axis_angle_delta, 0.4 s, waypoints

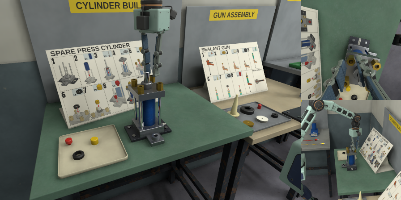R 538 178 218, 0 0 -100, -91 -40 0, 25. Base. Camera -9 458 400, 80 -40 -44, -45 -89 -1

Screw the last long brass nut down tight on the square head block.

position: 0.0 0.0 -1.2; rotation: -0.01 0.01 1.00 7.2
base: 0.0 0.0 0.0
